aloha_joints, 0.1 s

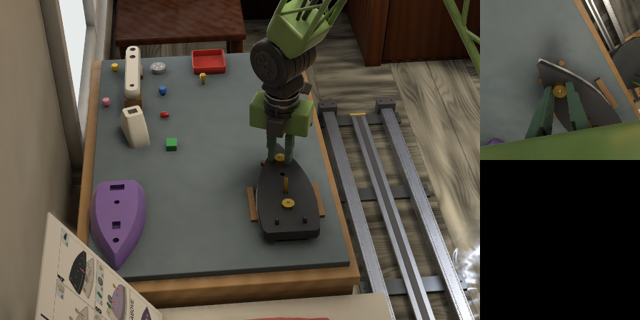R joints -1 34 121 -1 25 66, 719 6 47, 0 0 -100, -91 -42 1, 21. Torso joints 586. Base. Camera -36 906 1054, 53 -55 -65, -72 -69 0
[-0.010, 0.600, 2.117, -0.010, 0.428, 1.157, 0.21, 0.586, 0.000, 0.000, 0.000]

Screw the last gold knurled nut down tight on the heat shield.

[-0.009, 0.599, 2.116, -0.005, 0.431, 1.511, 0.13, 0.586, 0.000, 0.000, 0.000]
